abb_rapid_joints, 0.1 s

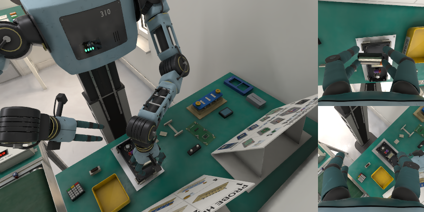R joints 28 71 -33 129 108 -95 7, 283 -203 270, -38 39 -84, 71 70 0, 112, tips 19 -66 131, 19 66 131, -19 66 131, -19 -66 131. L joints 41 -2 -64 73 36 -95 144, 423 -57 83, -1 0 -100, -11 -99 0, 50, tips 19 33 131, 19 -33 131, -19 -33 131, -19 34 131. Torso joints 862. Base. Camera 726 -189 741, -57 37 -73, 60 80 -6
T_ROB_R: MoveAbsJ [28.5,71.1,-32.7,129.0,108.1,-95.2,7.3], vmax, fine, tool0;
T_ROB_R: g_MoveTo 111.7;
T_ROB_R: Set_thumb [18.6,-66.0,131.1];
T_ROB_R: Set_index [18.6,65.9,131.1];
T_ROB_R: Set_middle [-18.6,66.0,131.1];
T_ROB_R: Set_ring [-18.6,-65.9,131.1];
T_ROB_L: MoveAbsJ [41.3,-1.7,-64.3,73.4,36.0,-94.7,144.4], vmax, fine, tool0;
T_ROB_L: g_MoveTo 50.0;
T_ROB_L: Set_thumb [18.6,33.2,131.3];
T_ROB_L: Set_index [18.6,-33.0,130.7];
T_ROB_L: Set_middle [-18.6,-33.5,130.8];
T_ROB_L: Set_ring [-18.6,34.3,131.0];
Set_torso [862.0];
Set_base [0.0,0.0,0.0];

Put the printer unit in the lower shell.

T_ROB_R: MoveAbsJ [28.5,71.0,-32.7,129.0,108.1,-95.2,7.4], vmax, fine, tool0;
T_ROB_R: Set_thumb [18.6,-65.8,131.2];
T_ROB_R: Set_index [18.6,65.7,131.2];
T_ROB_R: Set_middle [-18.6,65.7,131.2];
T_ROB_R: Set_ring [-18.6,-65.7,131.2];
T_ROB_L: MoveAbsJ [41.0,-6.5,-64.4,66.9,33.4,-92.1,149.2], vmax, fine, tool0;
T_ROB_L: g_MoveTo 50.2;
T_ROB_L: Set_thumb [18.6,33.2,130.6];
T_ROB_L: Set_index [18.6,-33.3,130.7];
T_ROB_L: Set_middle [-18.6,-24.0,129.2];
T_ROB_L: Set_ring [-18.6,25.0,129.5];
Set_base [0.1,0.0,0.0];
